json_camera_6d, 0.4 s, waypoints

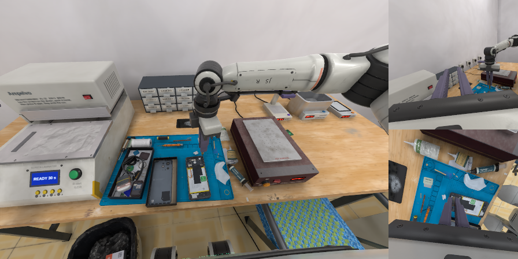R 32 64 479, 0 69 72, 24 70 -67, 9. L -370 -52 227, 62 -57 54, 79 44 -43, 24. Base. Head -5 46. Camera 480, 0 -70 -72
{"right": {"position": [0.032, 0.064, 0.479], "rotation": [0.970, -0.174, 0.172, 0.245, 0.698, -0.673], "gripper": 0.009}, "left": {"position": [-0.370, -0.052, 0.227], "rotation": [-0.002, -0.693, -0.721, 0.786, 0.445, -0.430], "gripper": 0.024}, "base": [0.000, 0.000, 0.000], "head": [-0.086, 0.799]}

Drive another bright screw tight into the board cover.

{"right": {"position": [0.032, 0.063, 0.478], "rotation": [0.621, -0.560, 0.548, 0.784, 0.448, -0.430], "gripper": 0.000}, "left": {"position": [-0.370, -0.052, 0.227], "rotation": [-0.001, -0.694, -0.720, 0.786, 0.445, -0.429], "gripper": 0.024}, "base": [0.000, 0.000, 0.000], "head": [-0.086, 0.798]}
